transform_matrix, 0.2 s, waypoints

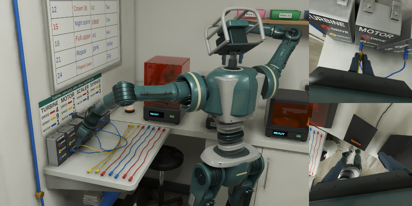R 334 -250 427, 0 0 -100, 0 -100 0, 110. L 333 663 81, 34 37 -87, 74 -67 0, 12. Base. Camera -1064 913 773, 85 -41 -33, -42 -91 2
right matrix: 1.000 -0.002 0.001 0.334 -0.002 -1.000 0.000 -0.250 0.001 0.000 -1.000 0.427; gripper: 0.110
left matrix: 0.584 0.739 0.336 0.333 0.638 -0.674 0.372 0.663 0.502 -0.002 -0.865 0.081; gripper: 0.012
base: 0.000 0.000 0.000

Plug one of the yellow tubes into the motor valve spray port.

right matrix: 1.000 -0.002 0.001 0.334 -0.002 -1.000 0.000 -0.250 0.001 0.000 -1.000 0.428
left matrix: 0.581 0.741 0.337 0.336 0.639 -0.672 0.374 0.667 0.503 -0.002 -0.864 0.079; gripper: 0.000
